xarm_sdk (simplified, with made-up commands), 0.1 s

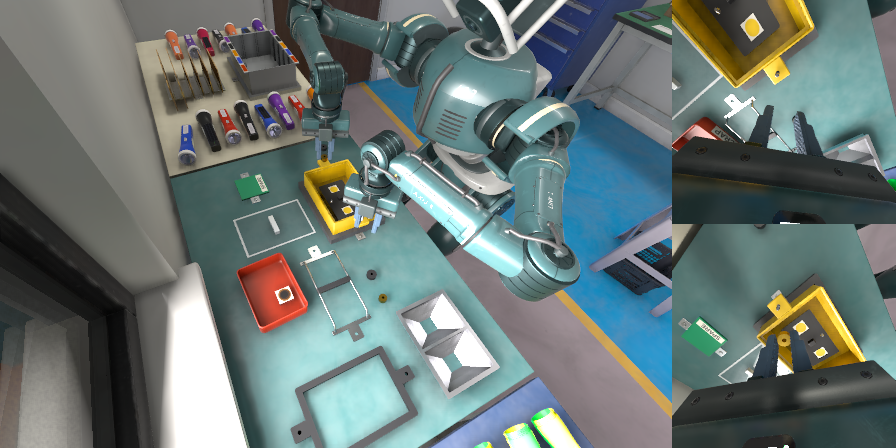R 389 -77 124, 0 -1 -100, -90 44 -1, 18. L 396 163 115, 1 0 -100, -68 74 0, 30. Base. Camera 677 506 690, -30 -52 -80, -90 44 5
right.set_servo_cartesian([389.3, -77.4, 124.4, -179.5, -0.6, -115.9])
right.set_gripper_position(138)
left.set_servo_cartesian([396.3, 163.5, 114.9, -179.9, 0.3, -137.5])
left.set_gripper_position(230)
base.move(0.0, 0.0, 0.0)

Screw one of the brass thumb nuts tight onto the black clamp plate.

right.set_servo_cartesian([365.0, -29.3, 118.6, -179.7, -0.4, -107.7])
right.set_gripper_position(3)
left.set_servo_cartesian([401.4, 198.7, 114.7, -179.9, 0.3, -127.9])
base.move(-0.1, -0.2, 0.0)
